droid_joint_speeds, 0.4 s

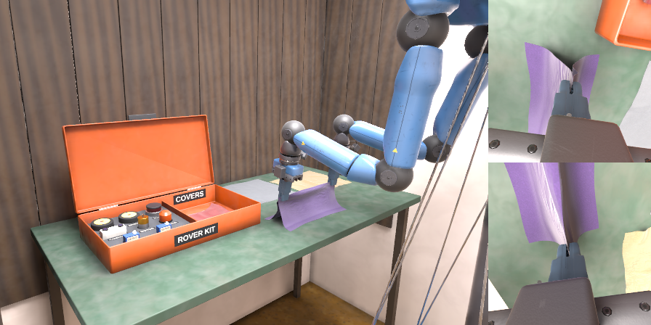R joints -36 10 99 -5 -103 -55, 445 27 98, 14 0 -99, 99 0 14, 2. L joints 14 -1 113 2 -103 77, 442 296 97, 15 0 -99, 99 0 15, 2. Torso joints 735. Base. Camera -348 1118 492, 75 -62 -24, -63 -77 1

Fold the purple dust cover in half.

[-0.01, 0.05, 0.20, -0.21, 0.06, -0.07, 0.96, 0.01, 0.06, 0.20, 0.09, 0.09, 0.02, 1.00, 0.000, 0.000, 0.000, 0.000]
